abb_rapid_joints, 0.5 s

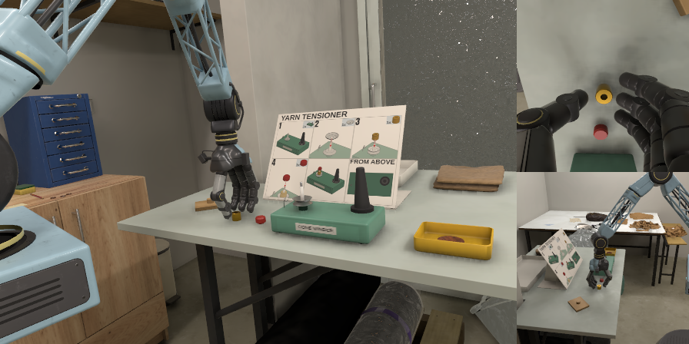R joints -4 37 20 108 -20 38 24, 656 211 39, 0 0 -100, 98 21 1, 38, tips 0 -33 176, 30 30 178, 0 29 178, -30 29 178. Torso joints 497. Camera 43 -577 321, 66 73 -19, 72 -68 -10
MoveAbsJ [-3.9,36.7,20.1,108.5,-19.6,37.8,23.7], vmax, fine, tool0;
g_MoveTo 38.5;
Set_thumb [0.0,-32.8,175.9];
Set_index [30.3,29.9,177.8];
Set_middle [0.0,29.0,177.9];
Set_ring [-30.3,29.2,177.9];
Set_torso [497.2];

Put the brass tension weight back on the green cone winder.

MoveAbsJ [-4.3,37.6,19.5,108.6,-20.0,36.7,24.1], vmax, fine, tool0;
g_MoveTo 34.1;
Set_thumb [0.0,-29.0,175.3];
Set_index [30.3,27.6,177.8];
Set_middle [0.0,27.4,177.9];
Set_ring [-30.3,27.1,177.9];
